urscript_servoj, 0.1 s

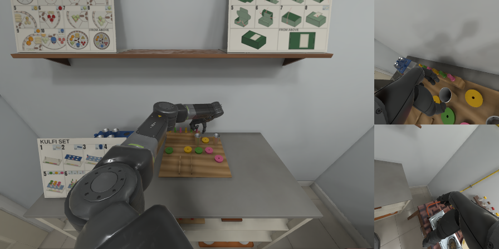R joints 126 50 -63 104 96 -115 55, 351 -234 587, 0 0 -100, 100 0 0, 96, tips 15 -12 123, 21 106 124, 4 106 125, -13 107 122, -28 104 102. L joints 83 47 -97 55 59 -93 116, 530 532 141, 0 0 -100, 26 -96 0, 55, tips 14 -12 124, 24 -82 126, 6 -82 125, -10 -40 66, -22 -39 60. Torso joints 395. Base. Head 50 35. Camera 48 69 663, 52 63 -58, 77 -64 0
servoj([2.1926, 0.8713, -1.0976, 1.8125, 1.6750, -2.0129, 0.9636]) # right
rq_move(0) # right
set_thumb([0.015, -0.012, 0.123]) # right
set_index([0.021, 0.106, 0.124]) # right
set_middle([0.004, 0.106, 0.125]) # right
set_ring([-0.013, 0.107, 0.122]) # right
set_little([-0.028, 0.104, 0.102]) # right
servoj([1.4440, 0.8180, -1.6891, 0.9623, 1.0329, -1.6281, 2.0321]) # left
rq_move(108) # left
set_thumb([0.014, -0.012, 0.124]) # left
set_index([0.024, -0.082, 0.126]) # left
set_middle([0.006, -0.082, 0.125]) # left
set_ring([-0.010, -0.040, 0.066]) # left
set_little([-0.022, -0.039, 0.060]) # left
set_torso([0.395])
set_base([0.000, 0.000, 0.0000])
set_head([0.8797, 0.6194])

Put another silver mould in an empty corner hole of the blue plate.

servoj([2.1919, 0.8709, -1.0981, 1.8115, 1.6742, -2.0123, 0.9630]) # right
servoj([1.4389, 0.8160, -1.6884, 0.9590, 1.0314, -1.6226, 2.0336]) # left
set_thumb([0.015, -0.011, 0.124]) # left
set_ring([-0.010, -0.041, 0.066]) # left
set_little([-0.021, -0.039, 0.060]) # left
set_base([0.000, 0.000, -0.0002])
